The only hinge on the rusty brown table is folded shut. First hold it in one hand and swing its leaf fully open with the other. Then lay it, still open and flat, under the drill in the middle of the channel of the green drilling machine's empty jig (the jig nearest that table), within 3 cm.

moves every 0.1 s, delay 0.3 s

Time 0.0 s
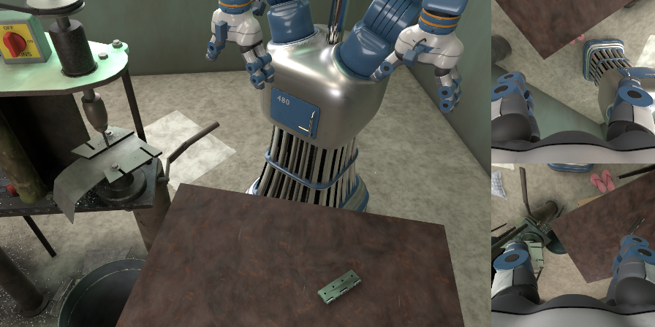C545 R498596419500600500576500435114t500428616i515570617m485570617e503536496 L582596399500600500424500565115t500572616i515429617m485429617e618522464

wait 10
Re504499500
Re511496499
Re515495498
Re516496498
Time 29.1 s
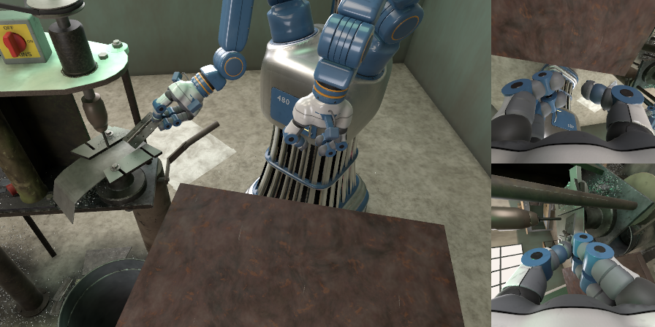C545 R450642433421548462539587530000t500489615i515506619m485506619e508546483 L536622386488599498401488494019t500521608i515480609m485480609e578530445

R492509497490501498500e467515508
R495509498495500499500e480513504
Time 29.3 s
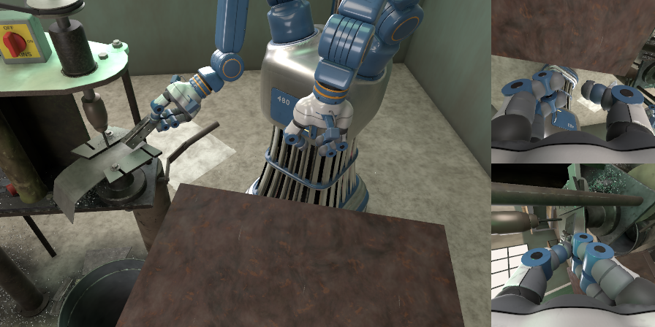C545 R448643433422546458541589521000t500489615i515506619m485506619e502547485 L536622386488599498401488494019t500521608i515480609m485480609e578530445

R498506499498501500500e489509501
R499502500499502500500e493505501
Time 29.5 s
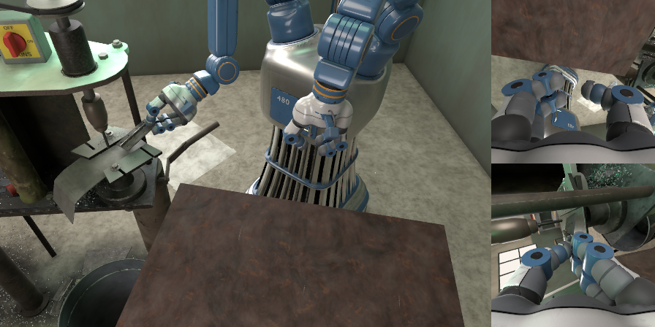C545 R446645432423544454543589513000t500489615i515506619m485506619e493550487 L536622386488599498401488494019t500521608i515480609m485480609e578530445

R499500501500503501500e495503501
R499501501502503502500e496505499
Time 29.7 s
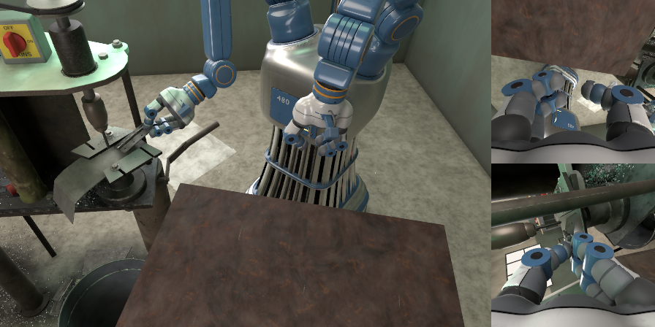C545 R444647431423542452544589506000t500489615i515506619m485506619e488553488 L536622386488599498401488494019t500521608i515480609m485480609e578530445

R500503500505500505500e496508497
R501506500507498508500e495511496
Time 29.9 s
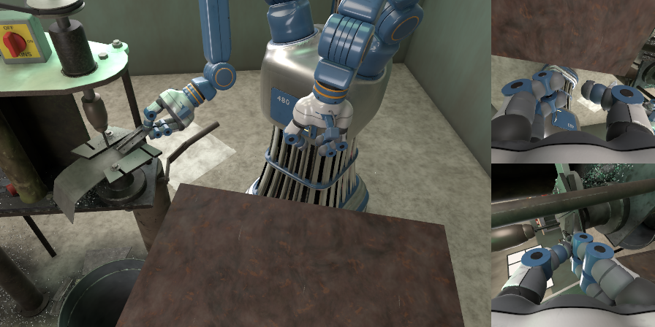C545 R444648431422541453544589505000t500489615i515506619m485506619e487554488 L536622386488599498401488494019t500521608i515480609m485480609e578530445

R501507501509496510500e495514495
R501506501509496510500e499511493
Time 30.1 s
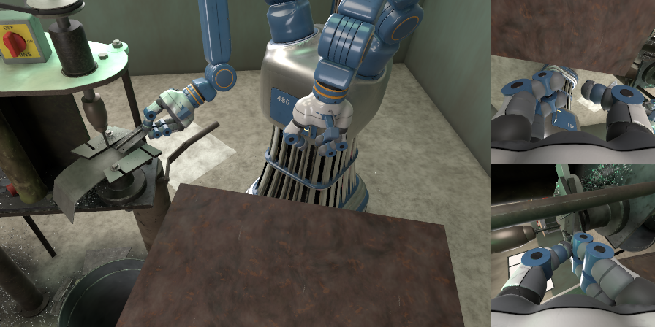C545 R443648431420541455543590505000t500489615i515506619m485506619e486556488 L536622386488599498401488494019t500521608i515480609m485480609e578530445

R501503501505497507500
hold
